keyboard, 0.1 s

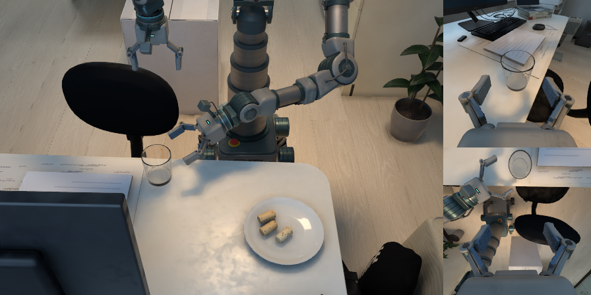R -164 678 931, 0 100 0, -100 0 -1, 96. L -124 882 843, -85 32 -42, -44 0 90, 96. Camera 1700, 0 72 69, 100 0 0

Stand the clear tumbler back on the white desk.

L> d9 r13 w4
